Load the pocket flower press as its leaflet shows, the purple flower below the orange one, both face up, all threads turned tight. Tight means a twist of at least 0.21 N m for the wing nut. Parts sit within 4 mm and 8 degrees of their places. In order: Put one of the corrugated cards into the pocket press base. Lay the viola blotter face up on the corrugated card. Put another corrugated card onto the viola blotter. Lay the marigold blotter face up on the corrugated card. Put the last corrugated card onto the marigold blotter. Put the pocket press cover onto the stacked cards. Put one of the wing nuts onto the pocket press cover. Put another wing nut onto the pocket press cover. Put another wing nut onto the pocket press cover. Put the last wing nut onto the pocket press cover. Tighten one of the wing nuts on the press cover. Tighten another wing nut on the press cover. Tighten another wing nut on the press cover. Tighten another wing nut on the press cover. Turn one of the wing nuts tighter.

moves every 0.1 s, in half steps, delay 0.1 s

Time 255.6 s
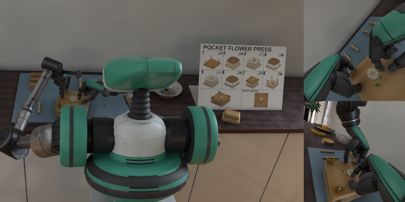C536 R461776613451587502429458556000t516537623i516558625m506544575r490540566l478539559e548788545 L440775621499600500483499402019t515476625i515426626m507457575r490460566l479461560e410768528

L489502487i501508499
L486500490
L483502495i500506499
Rt495481503 L481502501i500504499
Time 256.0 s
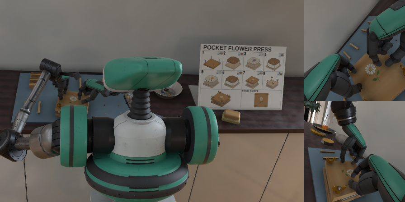C536 R461776613451587502429458556000t516537623i516558625m506544575r490540566l478539559e548788545 L439775618499600499482499402016t515476625i516432626m507457575r490460566l479461560e409768526

Rt495481504 L479502507
L480502511i499500499
L482502514
L483502516i499497500
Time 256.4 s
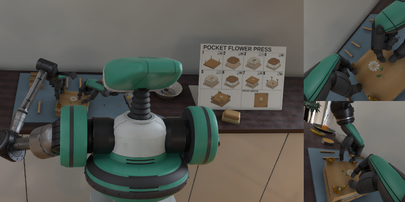C536 R461776613451587502429458556000t515537625i516558625m506544575r490540566l478539559e548788545 L435775619499600499482499402014t515476625i516436625m507457575r490460566l479461560e409767525

L488502513i498495501
Rt495480502 Li498494501
Li498493501
Li499493501
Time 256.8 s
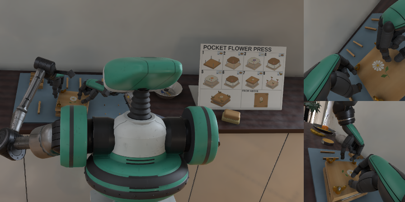C536 R461776613451587502429458556000t515537625i516558625m506544575r490540566l478539559e548788545 L433775620499600499482499402014t515475625i515436624m507457575r490460566l479461560e409767526

Rt495480502 Li499493501
Li499493501
Rt496479502 Li499493501
hold
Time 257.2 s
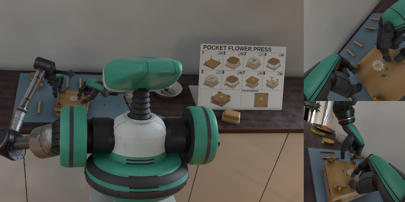C536 R461776613451587502429458556000t515537624i516558625m506544575r490540566l478539559e548788545 L433775620499600499482499402015t515475625i515433625m507456575r490460566l479461560e409767526

Li499493501
hold
Rt496479503
hold
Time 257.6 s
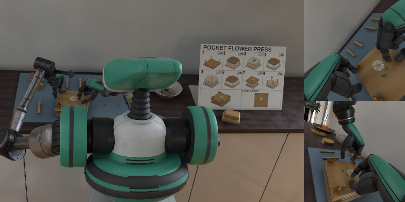C536 R461776613451587502429458556000t515537623i516558625m506544575r490540566l478539559e548788545 L433775620499600499482499402016t515475625i515431625m507456575r490460566l479461560e409767526

hold
Li498494501
L498504508
L496504514
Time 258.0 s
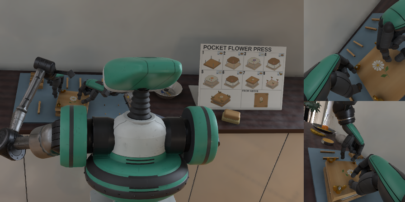C536 R461776613451587502429458556000t515537623i516558625m506544575r490540566l478539559e548788545 L433775620499600499482499402017t515475625i515431625m507456575r490460566l479461560e409767526

L496504515
L498504516i500496501
L500504516i500497500
L504502516i500498500
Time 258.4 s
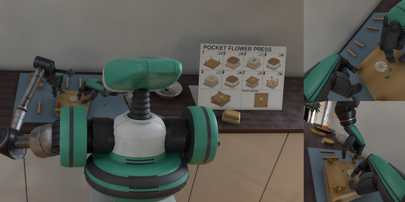C536 R461776613451587502429458556000t515537623i516558625m506544575r490540566l478539559e548788545 L432775622499600499483499401018t515476625i514429626m507456575r490460566l479461560e409766528

L507502512i500499500
L508502510
L510502509i501500500
L511502505i501501500
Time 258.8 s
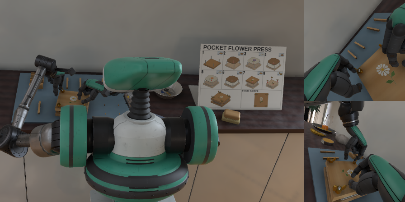C536 R461776613451587502429458556000t515537624i516558625m506544575r490540566l478539559e548788545 L433775625500600499483499401018t515476625i514428626m507456575r490460566l479461560e410766530

L512502503i501501499
L514502502i501502499
L514502502
L513500499i500503500
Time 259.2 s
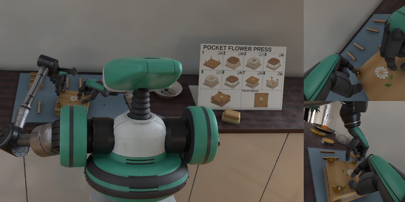C536 R461776613451587502429458556000t515536624i516558625m506544575r490540566l478539559e548788545 L435776625499600499483499401018t515476625i515429625m507456575r490460566l479461560e411767531

L511500497
L510502494i501504500
L510502492
L510502492i502506499
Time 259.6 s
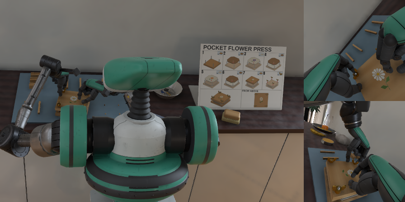C536 R461776613451587502429458556000t515536624i516558625m506544575r490540566l478539559e548788545 L437775625499600499483499401018t515476625i514427626m507456575r490460566l479461560e412767531

R498522501 L497502503500500500500i502508499
Rt495480503 L495502505i502510498
Li501509498
Li501508499
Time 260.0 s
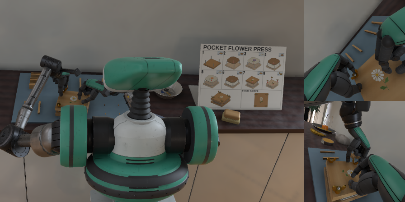C536 R461776613451587502429458556000t516536624i516558625m506544575r490540566l478539559e548788545 L438775625499600500483500401018t515476625i515429626m507457575r490460566l479461560e412767531

R499522502t495481503 Li501508499
Li501509499
Li501509498
Rt495482503 L496498505i501510498
L495492511499500498500
L497478503
R498522501 L497468489
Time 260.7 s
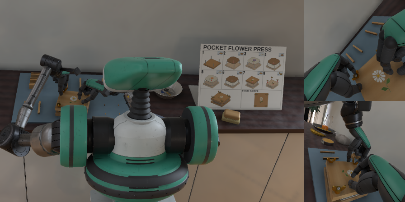C536 R461775613451587502429458556000t515536624i516558625m506544575r490540566l478539559e548788545 L438774626500600500483500401015t515476625i516434625m507457575r490460566l479461560e412767532

L497474460500498500500i500501500
L496488432500496500500i499495501
L498498417498496499500i499493501
L499498415498496499500
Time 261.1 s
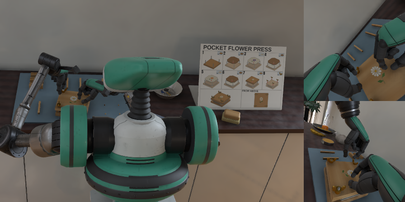C536 R461775613451587502429458556000t515536625i516558625m506544575r490540566l478539559e548788545 L437769617500600500484500401014t515476625i516437625m507457575r490460566l479461560e409766527

L497498429498496499500
L497498449
Rt496482502 L499500475
hold
